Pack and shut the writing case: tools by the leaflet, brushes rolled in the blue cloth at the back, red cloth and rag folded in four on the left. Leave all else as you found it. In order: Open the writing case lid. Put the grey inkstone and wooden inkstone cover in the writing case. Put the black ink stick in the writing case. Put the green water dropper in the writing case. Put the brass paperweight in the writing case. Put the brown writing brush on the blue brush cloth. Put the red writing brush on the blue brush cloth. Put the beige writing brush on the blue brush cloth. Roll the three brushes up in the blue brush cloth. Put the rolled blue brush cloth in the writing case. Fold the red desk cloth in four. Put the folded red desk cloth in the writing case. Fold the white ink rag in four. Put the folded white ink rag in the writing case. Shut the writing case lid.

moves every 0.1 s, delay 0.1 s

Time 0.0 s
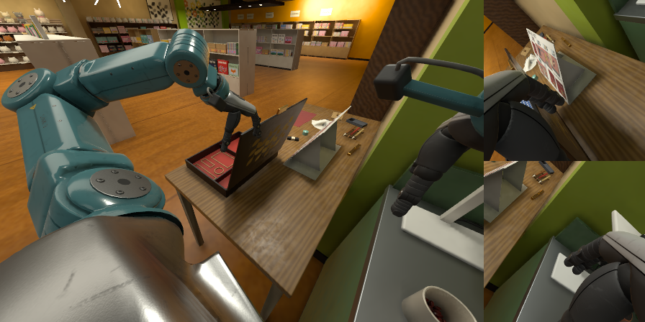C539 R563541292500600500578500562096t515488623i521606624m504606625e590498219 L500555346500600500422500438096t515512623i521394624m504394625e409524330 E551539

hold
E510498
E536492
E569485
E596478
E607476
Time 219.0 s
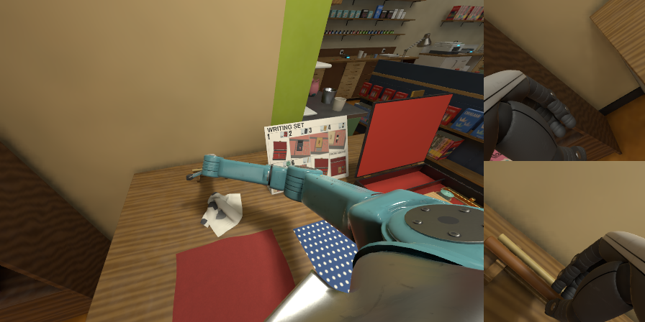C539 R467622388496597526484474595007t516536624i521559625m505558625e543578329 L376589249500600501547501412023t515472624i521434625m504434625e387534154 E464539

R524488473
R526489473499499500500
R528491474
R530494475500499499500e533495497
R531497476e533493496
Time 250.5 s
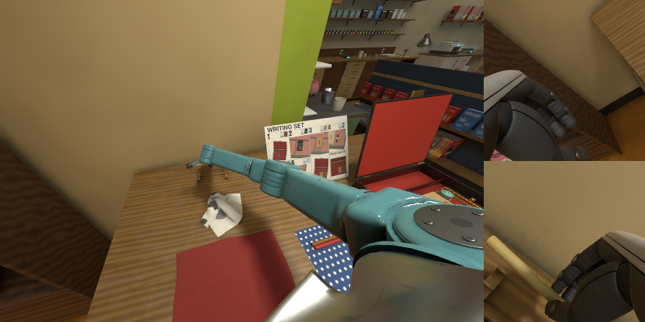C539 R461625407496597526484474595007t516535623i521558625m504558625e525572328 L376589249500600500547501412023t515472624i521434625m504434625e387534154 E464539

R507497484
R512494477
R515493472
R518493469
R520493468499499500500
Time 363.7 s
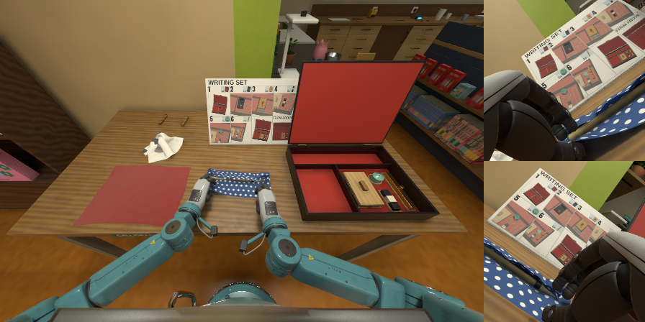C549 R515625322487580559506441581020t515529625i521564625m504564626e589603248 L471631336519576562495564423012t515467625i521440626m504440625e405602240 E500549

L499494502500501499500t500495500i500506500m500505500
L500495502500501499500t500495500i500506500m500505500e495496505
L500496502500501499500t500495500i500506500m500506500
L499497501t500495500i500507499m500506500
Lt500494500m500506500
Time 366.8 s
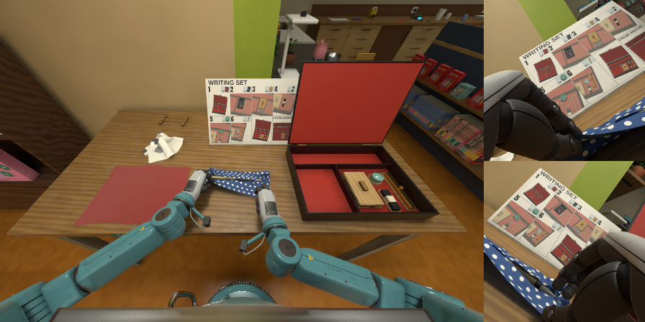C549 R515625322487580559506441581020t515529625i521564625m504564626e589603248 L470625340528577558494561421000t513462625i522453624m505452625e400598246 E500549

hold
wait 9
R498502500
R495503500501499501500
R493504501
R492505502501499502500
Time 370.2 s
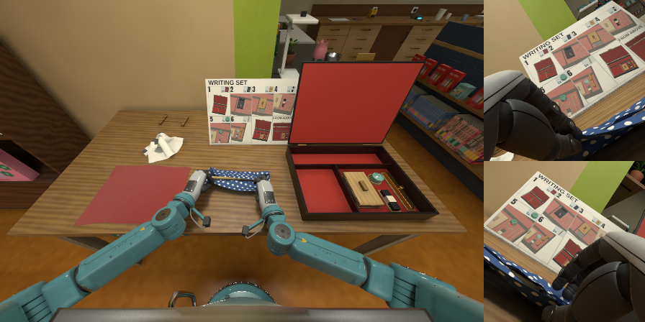C549 R515629335482575564506436576020t515529625i521564625m504564626e588602255 L470625340528577558494561421000t513462625i522453624m505452625e400598246 E500549

R506496499
R505497499
hold
R501499500
hold
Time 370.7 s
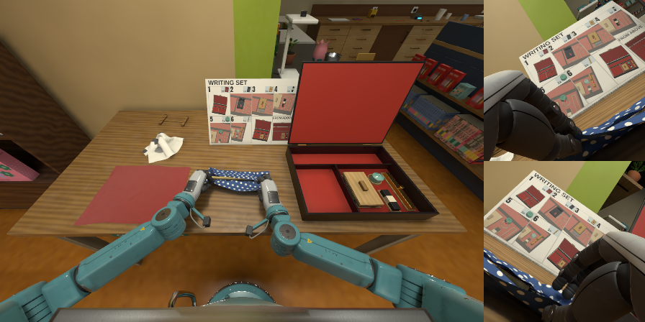C549 R517627334483575564506436576020t515529625i521564625m504564626e590601254 L470625340528577558494561421000t513462625i522453624m505452625e400598246 E500549

hold
hold
hold
hold
hold
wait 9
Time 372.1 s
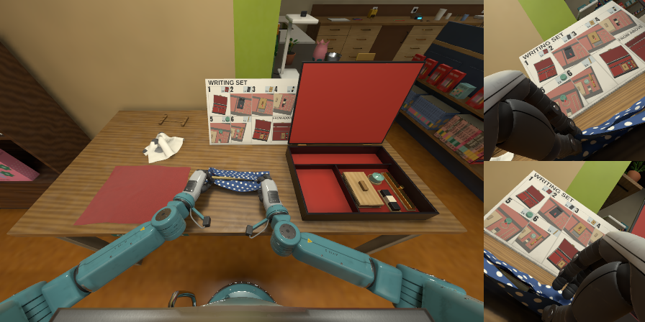C549 R517627335483575564506436576020t515529625i521564625m504564626e590601254 L470625340528577558494561421000t513462625i522453624m505452625e400598246 E500549

hold
hold
hold
hold
hold
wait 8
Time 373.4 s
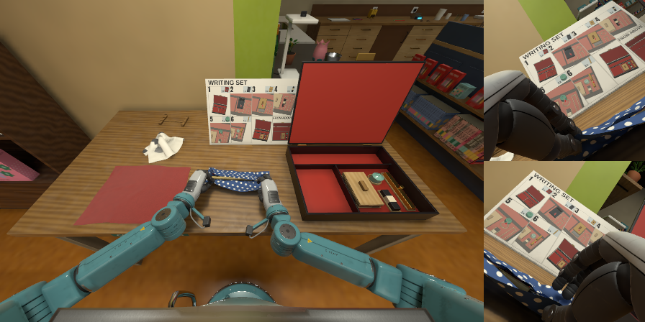C549 R517627335483575564506436576020t515529625i521564625m504564626e590601254 L470625340528577558494561421000t513462625i522453624m505452625e400598246 E500549

hold
hold
hold
hold
hold
hold
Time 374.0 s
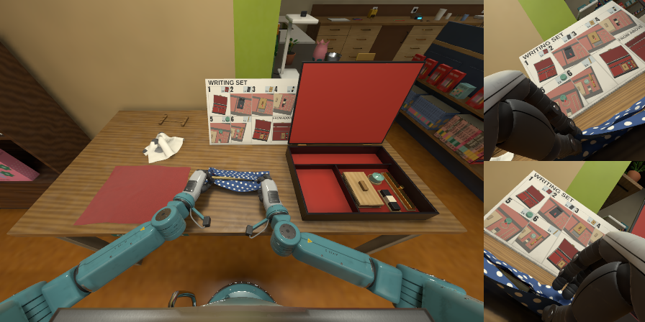C549 R517627335483575564506436576020t515529625i521564625m504564626e590601254 L470625340528577558494561421000t513462625i522453624m505452625e400598246 E500549

hold
hold
hold
hold
hold
R500501501
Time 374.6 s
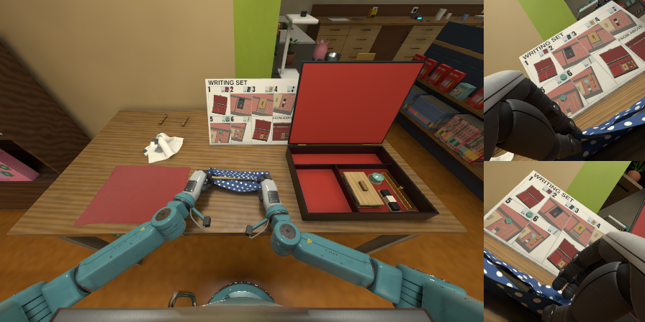C549 R517627335483575564506436576020t515529625i521564625m504564626e590601254 L470625340528577558494561421000t513462625i522453625m505452625e400598246 E500549

R500502503
R501502504
R501502504
hold
hold
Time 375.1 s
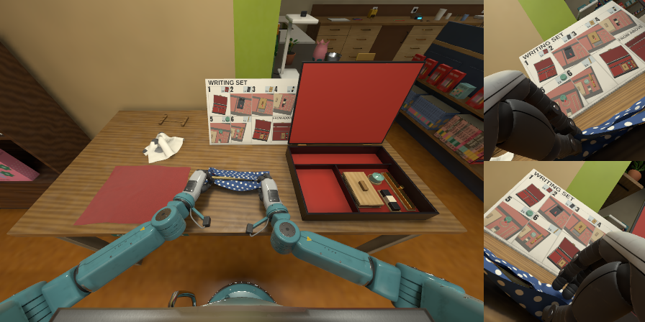C549 R518628336484575564506436576020t515529625i521564625m504564626e590601254 L470625340528577558494561421000t513462625i522453625m505452625e400598246 E500549

hold
Rt500504500i500497500m500496500
Rt500506500i500495500m500494500
Ri500495500m500494500
Rt500505500i500495500m500494500
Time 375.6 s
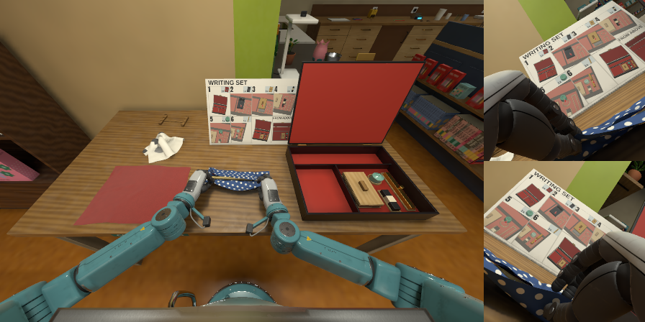C549 R518628336483575564506436576012t515533625i521561625m504560626e590601254 L470625340528577558494561421000t513462625i522453625m505452625e400598246 E500549

Rt500505500i500495500m500494500
Rt500505500i500495500m500494500
Rt500505500i500494500m500494500
Rt500506500i500494500m500494500
Rt499506499i500494499m500495499
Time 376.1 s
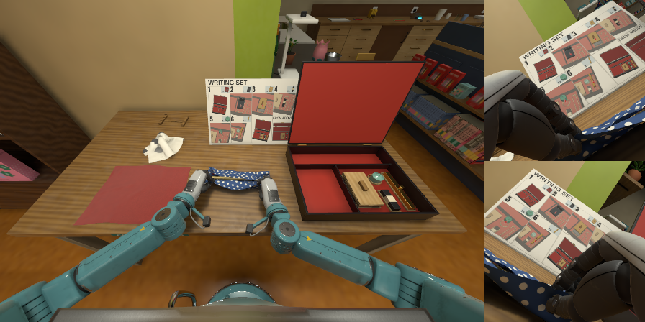C549 R518628336483575564506436576000t516540625i521554626m504551626e590601254 L470625340528577558494561421000t513462625i522453625m505452625e400598246 E500549

Rt500507499i500493498m500496499
Rt500505498i499495498
Rt501509497i499493498m501495498
Rt501513495i499491497m501494497
Ri499491497
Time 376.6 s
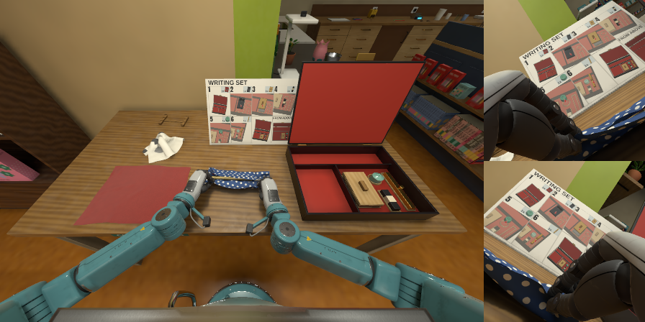C549 R518628336483575564506436576000t515540625i521551626m504549627e590601254 L470625340528577558494561421000t513462625i522453625m505452625e400598246 E500549

hold
hold
hold
hold
hold
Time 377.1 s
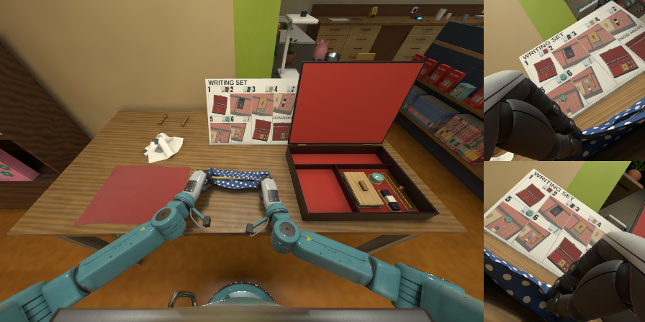C549 R518628336483575564506436576000t515540625i521550626m504549626e590601254 L470625340528577558494561421000t513462625i522453625m505452625e400598246 E500549

hold
hold
hold
hold
hold
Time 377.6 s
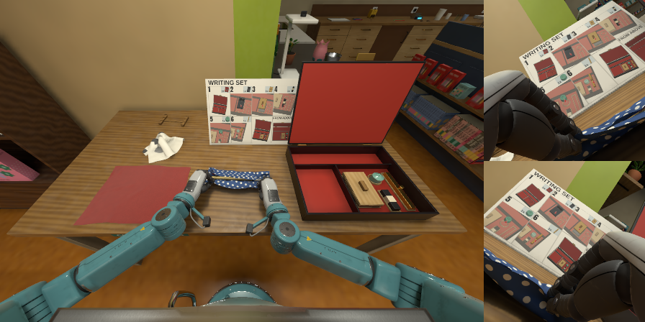C549 R518628336483575564506436576000t515540625i521550626m504549626e590601254 L470625340528577558494561421000t513462625i522453625m505452625e400598246 E500549

hold
hold
hold
hold
hold
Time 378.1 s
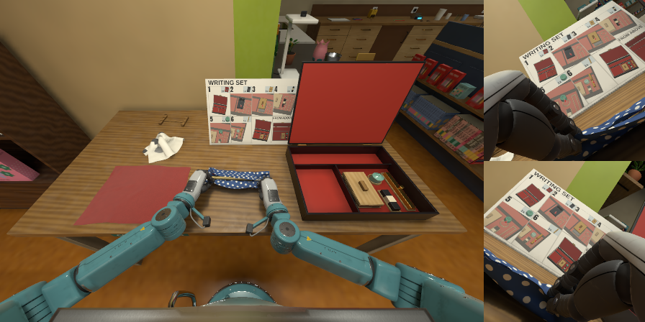C549 R518628336483575564506436576000t515540625i521550626m504549626e590601254 L470625340528577558494561421000t513462625i522453625m505452625e400598246 E500549

R500498501498500500500 L500499501499500500500
R500497503496500500500 L500499503497500500500
R501496505495500500500 L500498505495500501500
R502495507494500500500 L500497506495500501500
R502494507493500500500 L500496506494499501500
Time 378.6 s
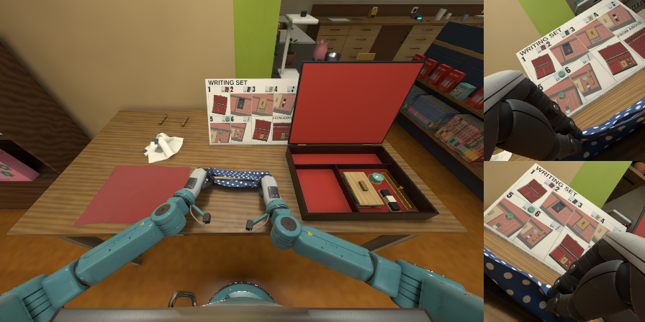C549 R518627337483578560506440580000t515540625i521550626m504549626e590600256 L470624341527580554494557418000t513462625i522453625m505452625e399597249 E500549

R501495506493500500500 L499497506494499501500
R501495506493500501500 L499497506494500501500
R501495507493500501500 L500497506494500502500
R501494507493500500500 L500496507494499502500
R501495506493500500500 L500497506494499501500
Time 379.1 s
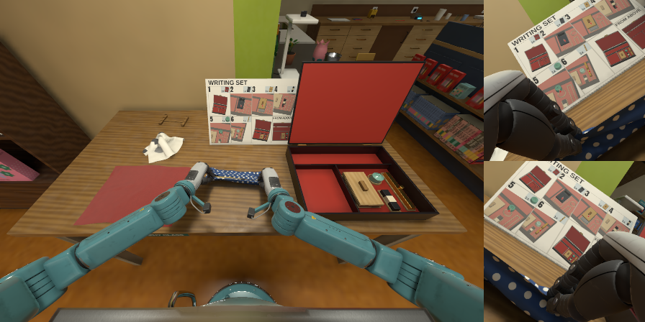C549 R518625341483585549506451587000t515540625i521550626m504549626e591598261 L470623344525586545494548413000t513462625i522453625m505452625e398594256 E500549

R501495505494500501500 L500498505495500501500
R500497503496500501500 L500498503496500501500
hold
R500500500 L500500500
hold
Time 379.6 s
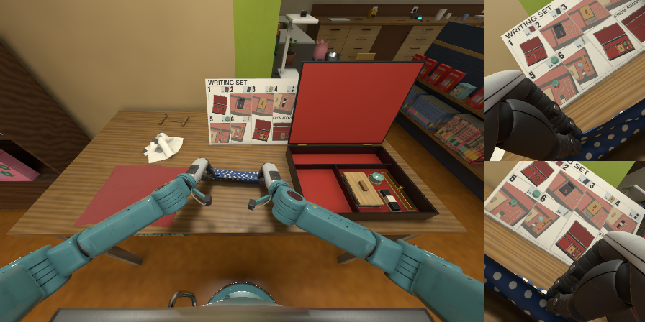C549 R519623342482589543507458590000t515540625i521550626m504549626e591596264 L470622346523589540493542409000t513462625i522453625m505452625e398592261 E500549

hold
hold
hold
hold
hold
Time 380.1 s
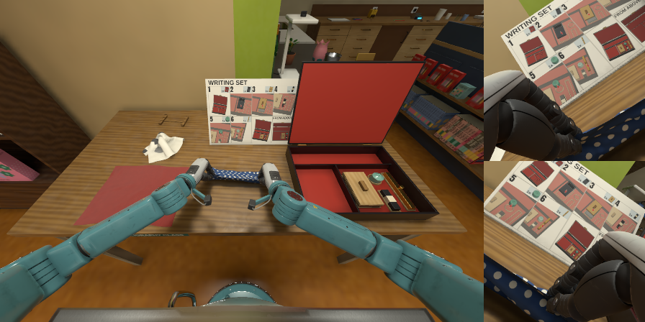C549 R519623342482588543507458590000t515540625i521550626m504549626e591596264 L470622346523589540493542410000t513462625i522453625m505452625e398592261 E500549

hold
hold
hold
hold
hold
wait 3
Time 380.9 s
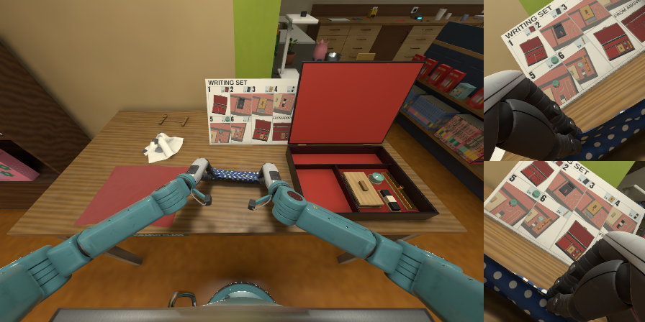C549 R519623342482589543507458590000t515540625i521550626m504549626e591596264 L470622346523589540493542410000t513462625i522453625m505452625e398592261 E500549

hold
hold
hold
hold
hold
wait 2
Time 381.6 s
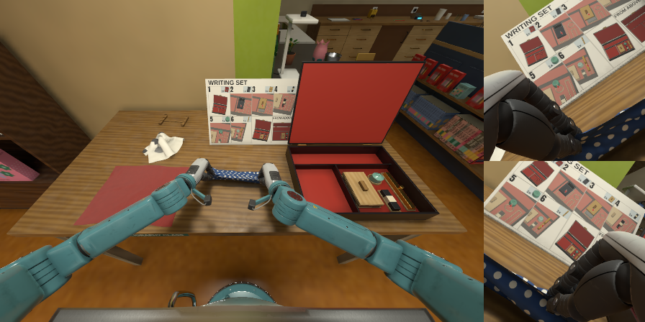C549 R519623342482589543507458590000t515540625i521550626m504549626e591596264 L470622346523589540493542410000t513462625i522453625m505452625e398592261 E500549

hold
hold
hold
hold
hold
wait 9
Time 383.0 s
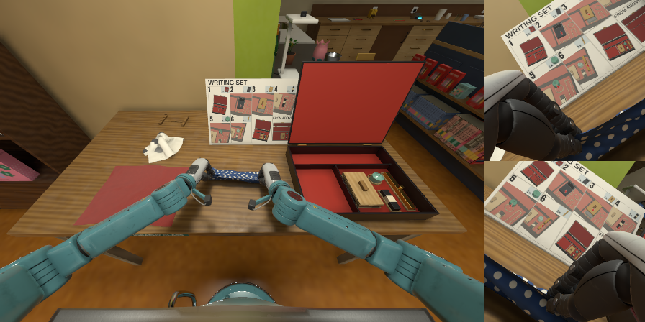C549 R519623342482589543507458590000t515540625i521550626m504549626e591596264 L470622346523589540493542410000t513462625i522453625m505452625e398592261 E500549

hold
hold
R500499502497500499500e501496507 L500500502498500500500
R500498505495500499500 L500500505495500501500
R501498507493501499500 L500500507493500501500
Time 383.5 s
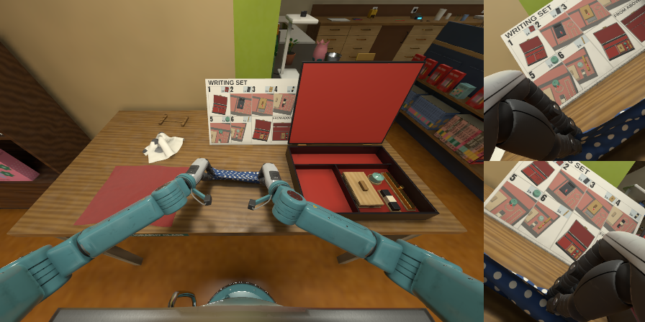C549 R519623342482589542507459591000t515540625i521550626m504549626e591596265 L470622346523589539493541409000t513462625i522453625m505452625e398592261 E500549

R501498507492501500500 L500500507492499502500
R500498507491500500500 L500499507491499502500
R500498508490500499500 L500499508490500502500
R500498509489500499500 L500500509489500502500
R500499509489500500500 L500500509489500502500e505489520
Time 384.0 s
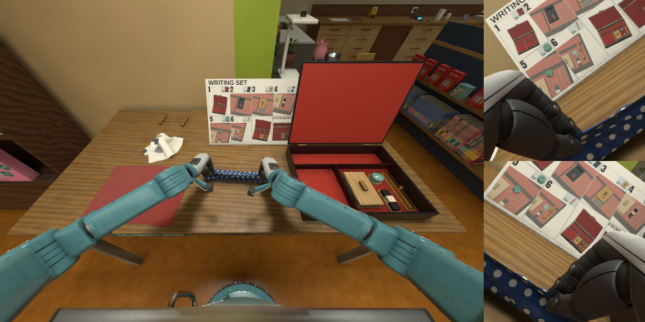C549 R519622345484595528507473596000t515540625i521550626m504549626e589593272 L470622349520595525493527404000t513461625i522453625m505452625e400588269 E500549

R501501508490500500500 L500500509490500501500e505489519
R501501508490500500500 L500500509490500501500
R500501508489500501500 L500502508489500501500
R500502508489500501500 L500502508489500501500
R501503508490500501500 L500503509490500501500
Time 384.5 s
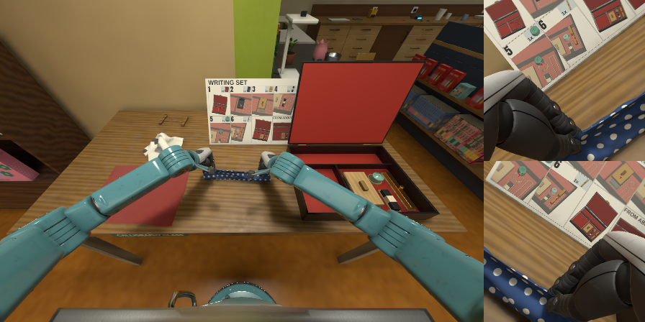C549 R519622349483598509507492599000t515540625i521550626m504549626e585589279 L470623353518598506492507401000t513461625i522452625m505452625e404583279 E500549

R501503508490500501500 L500503509490500501500
R500503508490500500500 L500503508490499500500
R500503508490500500500 L500503508490499500500
R500504507489500501500 L500503508490500501500
R501504507489501501500 L500504508490500501500
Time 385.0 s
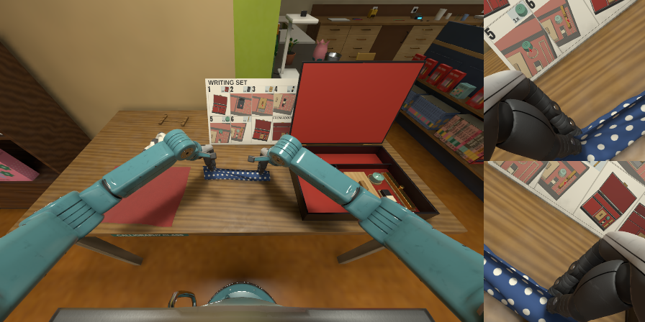C549 R519624352482598490507511599000t515540625i521550626m504549626e581585284 L470625357517598487493488401000t513461625i522452625m505452625e409580286 E500549

R500505508490500501500 L500505507490500501500
R500505507490500500500 L499505507490500501500
R500505507491500500500 L500504507490500501500
R501505506492500501500 L500505506491500501500
R501503505494500501500 L500504504493500500500
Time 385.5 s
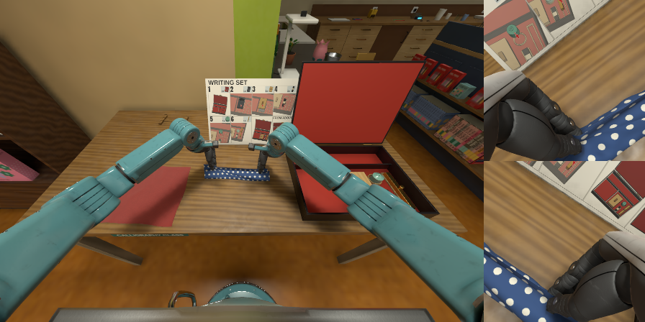C549 R519627355481594471507530595000t515540625i521550626m504549626e574581290 L470627360515594469493470405000t513461625i522452625m505452625e418575292 E500549

R500502503495500500500 L500502503496500500500
L500501501498500500500
R500501500499500500500
hold
hold
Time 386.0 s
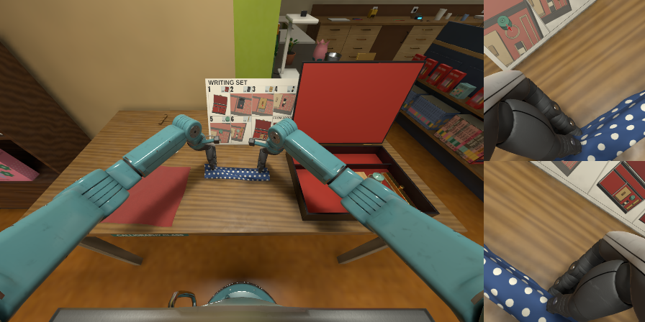C549 R519628357480591464506537593000t515540625i521550626m504549626e571579292 L470628361515591462493462408000t513461625i522452625m505452625e422574295 E500549

hold
hold
hold
hold
hold
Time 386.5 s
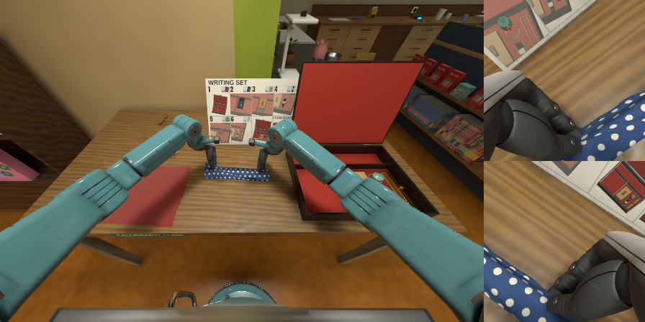C549 R519628356480591464506537592000t515540625i521550626m504549626e571579292 L470628361515591462493463407000t513461625i522452625m505452625e422574295 E500549

hold
hold
hold
hold
hold
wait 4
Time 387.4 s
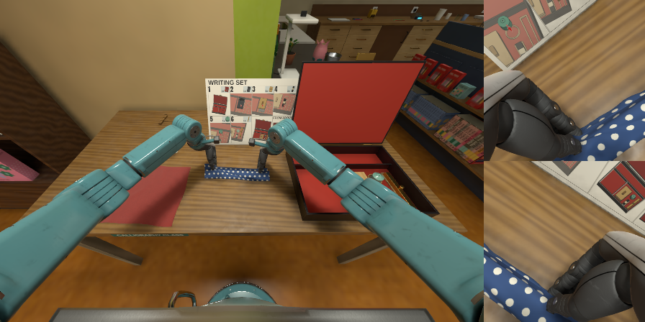C549 R519628356480591464506537592000t515540625i521550626m504549626e571579292 L470628361515591462493463407000t513461625i522452625m505452625e422574295 E500549

hold
hold
hold
hold
hold
